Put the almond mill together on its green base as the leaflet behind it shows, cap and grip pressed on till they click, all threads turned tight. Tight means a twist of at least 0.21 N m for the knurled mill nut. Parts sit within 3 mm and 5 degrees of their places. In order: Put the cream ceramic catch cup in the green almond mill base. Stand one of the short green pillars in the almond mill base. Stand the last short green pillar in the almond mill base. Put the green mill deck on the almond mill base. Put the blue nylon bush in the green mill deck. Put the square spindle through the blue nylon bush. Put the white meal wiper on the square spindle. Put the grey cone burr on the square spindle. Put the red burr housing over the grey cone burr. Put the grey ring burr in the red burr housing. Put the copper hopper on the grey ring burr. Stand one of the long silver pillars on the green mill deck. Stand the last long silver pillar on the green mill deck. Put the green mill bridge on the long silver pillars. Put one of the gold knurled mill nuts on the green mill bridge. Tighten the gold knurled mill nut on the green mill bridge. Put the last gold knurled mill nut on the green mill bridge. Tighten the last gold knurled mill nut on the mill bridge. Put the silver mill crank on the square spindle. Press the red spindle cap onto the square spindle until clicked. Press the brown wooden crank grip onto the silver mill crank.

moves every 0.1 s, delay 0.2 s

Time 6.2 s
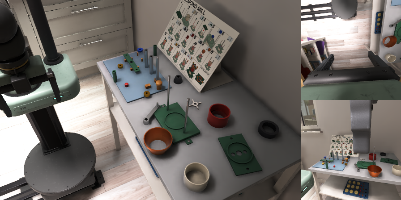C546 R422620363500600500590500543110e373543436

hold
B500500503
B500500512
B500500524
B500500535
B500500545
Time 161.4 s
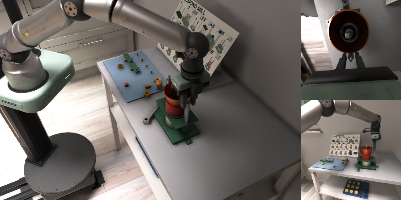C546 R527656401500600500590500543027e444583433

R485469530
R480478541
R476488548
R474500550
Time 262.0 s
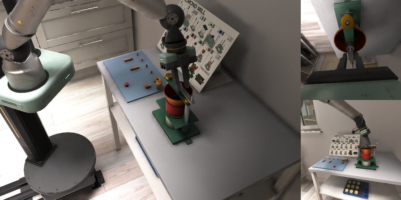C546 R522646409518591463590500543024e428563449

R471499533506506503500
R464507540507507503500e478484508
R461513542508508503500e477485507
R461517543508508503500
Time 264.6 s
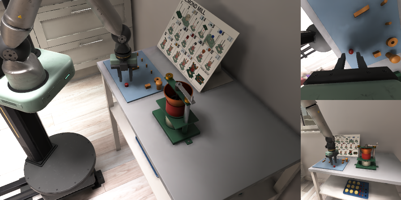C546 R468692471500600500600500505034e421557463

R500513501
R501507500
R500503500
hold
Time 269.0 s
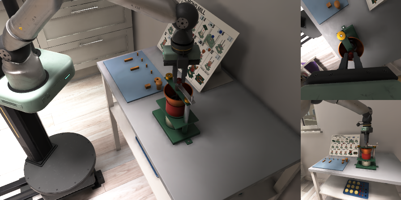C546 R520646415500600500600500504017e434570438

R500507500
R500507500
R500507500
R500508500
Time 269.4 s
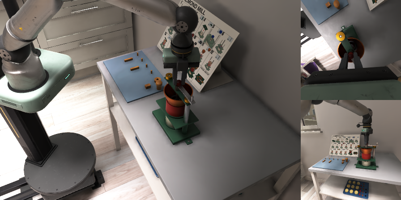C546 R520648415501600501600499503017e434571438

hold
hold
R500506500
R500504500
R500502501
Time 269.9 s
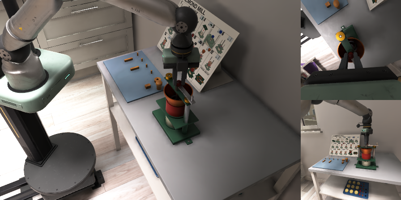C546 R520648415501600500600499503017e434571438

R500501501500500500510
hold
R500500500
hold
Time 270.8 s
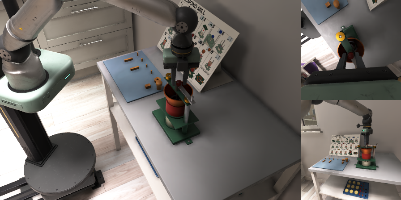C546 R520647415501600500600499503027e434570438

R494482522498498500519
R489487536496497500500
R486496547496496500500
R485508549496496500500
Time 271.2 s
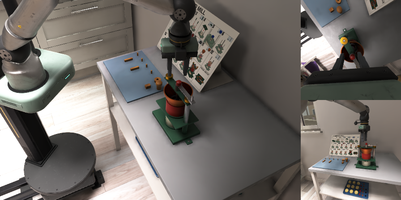C546 R517641425501600498600499506046e430565444

R486519545496496500500
R488532539497497500500
R490543533497497500500
R491549531497497500500
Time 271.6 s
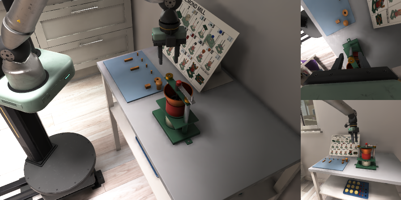C546 R511649445501600492599500512046e425560454

R491550530498497500500
R492549529498498500500
R492547527498498500500e514513513
R494539521498498499500
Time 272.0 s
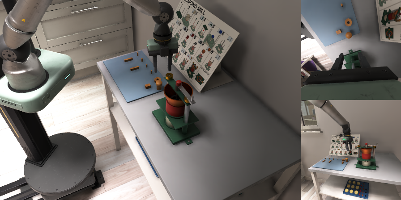C546 R507671458502599488599500516046e430564461

R496529513
R498518507500499500500
R499509501
R500503500
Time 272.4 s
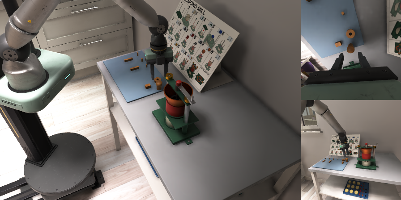C546 R505685465502599486598500518046e435569465

hold
hold
hold
hold
R500504500
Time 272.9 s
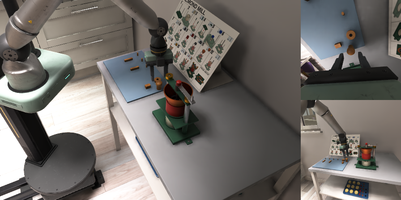C546 R505686465502599486598500518046e435569465

R500509500
R500515501
R500518501
R500514500
R500508500
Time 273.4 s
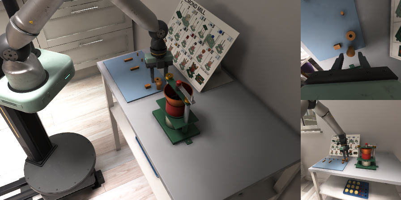C546 R505690465502599486598500518046e438572466

hold
R500501500
R500500500500500499460
R500500500500500499460
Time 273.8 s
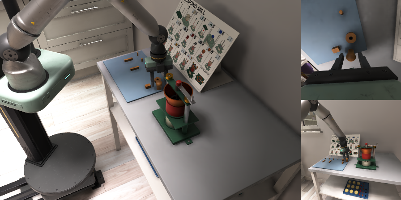C546 R505694465502599486598500518046e439573466

R500500500500500500460
hold
hold
hold
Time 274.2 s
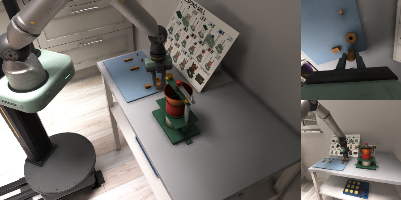C546 R505694465503599486598500518028e438573466

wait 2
R501495499
R501488496
R503476490
R505465484500499500500
R508455479
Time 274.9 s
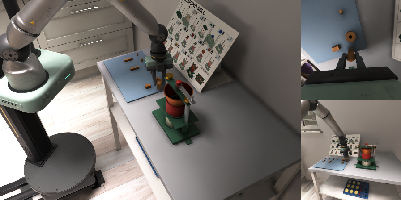C546 R505690464503599486598500518028e436570464

R509449476501499501500
R509447474501499501500
R509448473500498500500
R509448474
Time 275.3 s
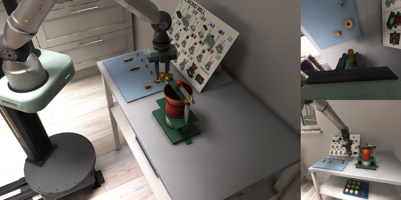C546 R509669454503599487598500520028e429563458

R509448474500499500500
R510452472500499501500
R511459468500498501500
R514473460500498500500
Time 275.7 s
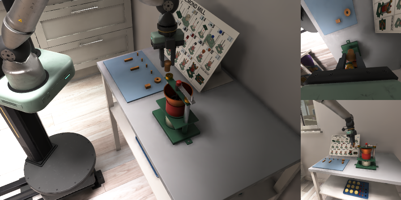C546 R513646442503599487598499522028e425560453

R516486452501498500500
R519495447501497500500
R519499445500497500500
R518501445500497500500
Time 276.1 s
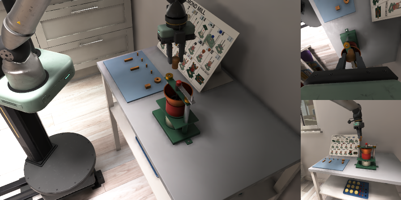C546 R519635424503599489597500525028e431566444

R517502448500497500500
R514503460500498500500
R509505474
R505505488500499500500
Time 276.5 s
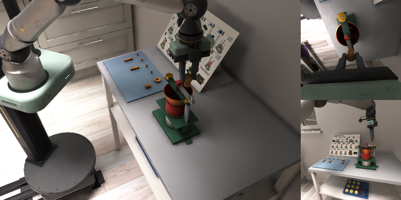C546 R527635400503599489596500530028e440579433

R502504496
R500503500
hold
R500500500
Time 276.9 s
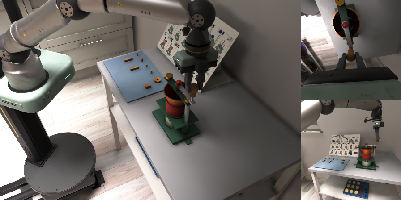C546 R529637395503599490595500531028e442582431

hold
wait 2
R500501500500500499500
R500501501
R500503501499500499500
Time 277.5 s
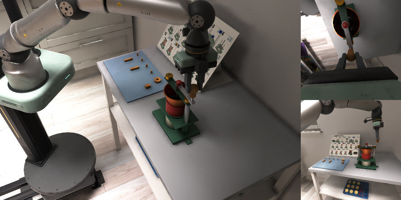C546 R529637395503599489595500531028e442582431

R500505501
R500506501
R500507500
R500508501
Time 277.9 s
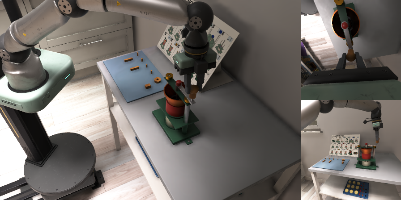C546 R529639396504599489595499531028e441581432

R499508501
R500508501
R500508501
R500508501
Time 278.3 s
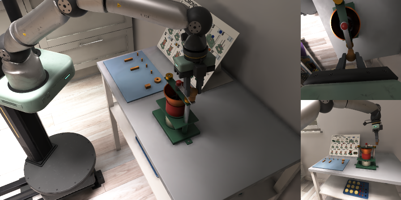C546 R529643396504599489595499531028e441580432

R500510501
R500512501
R500513501
hold
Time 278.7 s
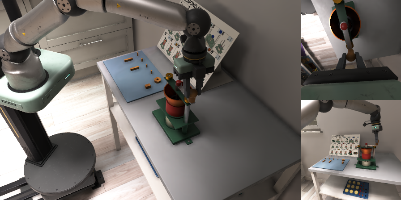C546 R529644396505599488595499531028e441580432

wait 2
R500509501
R500506501
R500503501
R500501501501500501511
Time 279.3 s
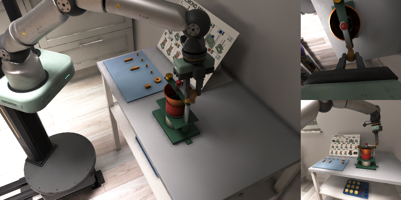C546 R529644396505599488595499531028e441580432

hold
R500500500
hold
hold
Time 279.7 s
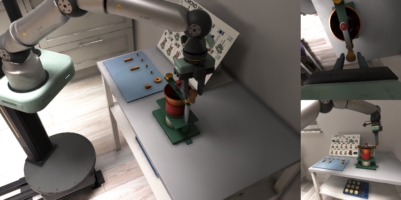C546 R529644396504599489595499531039e441581432

hold
R500496500
R500490500
R498483500
R496477499
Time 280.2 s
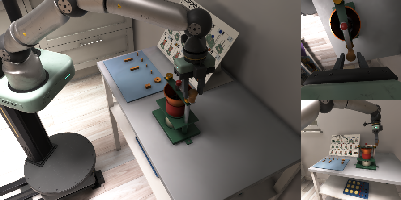C546 R529642396504599489595499531039e441580432

R490472495
R483470491
R477469489e479479495
R475471489
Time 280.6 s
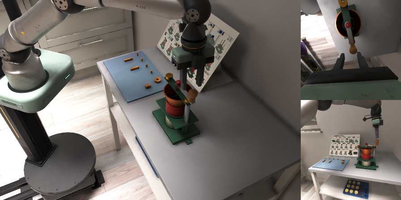C546 R524630394504599489595499531039e437576432

R480478490
R487486494
R494494497
hold
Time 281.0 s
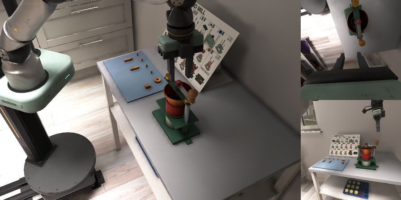C546 R516620390504599489595499531039e430569430

hold
hold
hold
hold
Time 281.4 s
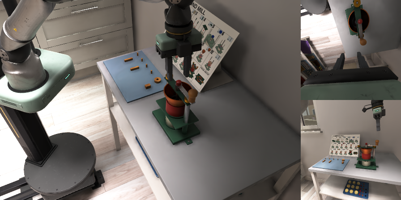C546 R515620390504599489595499531039e429568430

hold
hold
hold
hold
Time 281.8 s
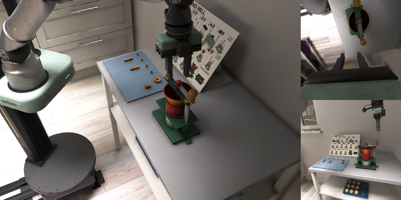C546 R515620390504599489595499531039e429568430

done
